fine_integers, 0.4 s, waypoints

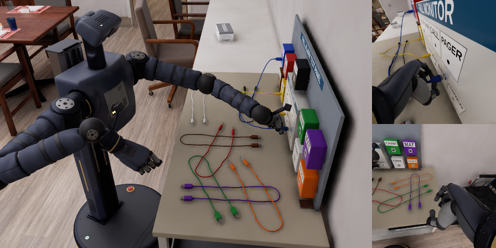R 439 -250 224, 3 50 -86, 100 -7 0, 14, tips 18 26 107, 18 67 108, 6 43 75, -10 40 67, -21 39 59. L 732 340 50, 45 21 -87, 31 -95 -7, 3, tips 18 -36 106, 18 -64 108, 6 -45 63, -10 -43 56, -22 -42 51. Base. Camera 949 -911 941, -40 72 -57, 88 47 -4
43916,-24994,22429,-20006,-18602,-5372,1430,1750,2613,10659,1760,6742,10784,609,4344,7454,-988,4001,6658,-2129,3904,5916,73160,34013,5045,-28673,-4366,-7406,312,1780,-3645,10578,1756,-6386,10802,633,-4528,6296,-1020,-4252,5559,-2182,-4150,5122,0,0,0

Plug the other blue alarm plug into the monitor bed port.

44053,-24935,22379,-20009,-18597,-5351,1450,1753,2591,10668,1758,6754,10790,609,4346,7466,-993,4008,6676,-2105,3903,5900,73217,34094,5032,-28678,-4344,-7421,591,1790,-3352,10627,1764,-6586,10830,635,-4537,6298,-1055,-4205,5595,-2140,-4147,5128,9,0,0
